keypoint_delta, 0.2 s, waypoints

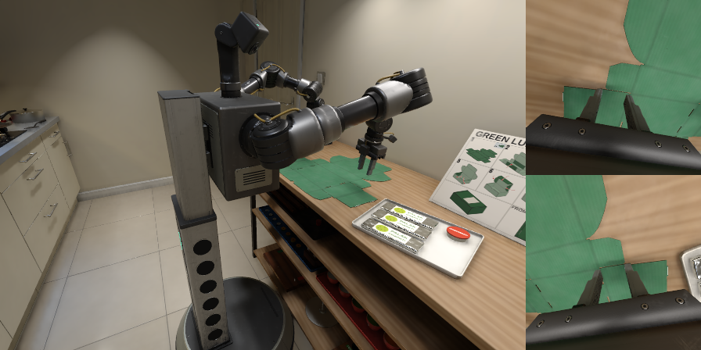R 420 417 951, -5 99 11, 41 12 -90, 40. L 275 418 1266, 5 99 -11, 41 -12 -90, 40. Base. Camera 499, -1 42 91, 100 1 0

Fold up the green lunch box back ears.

R500521499 L500520498 B500500500
